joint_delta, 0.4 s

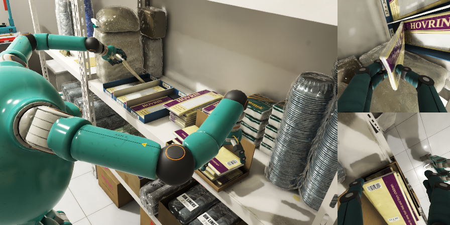R joints 67 76 -40 81 86 -99 -135, 510 -434 970, 1 2 -100, -91 42 0, 126, tips 0 -75 146, 12 74 146, -12 74 146. L joints 64 88 -50 102 43 -52 40, 634 461 1045, 81 23 -54, -58 30 -76, 7, tips 0 12 145, 12 -14 148, -12 -10 147. Torso joints 464. Base. Camera -99 -860 1564, 56 67 -50, 78 -62 5

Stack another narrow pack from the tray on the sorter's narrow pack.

R501499500498499500499500t500500500i500500501m500500500 L403514485588402487593493t500494498i500509497m500507497 B500500500
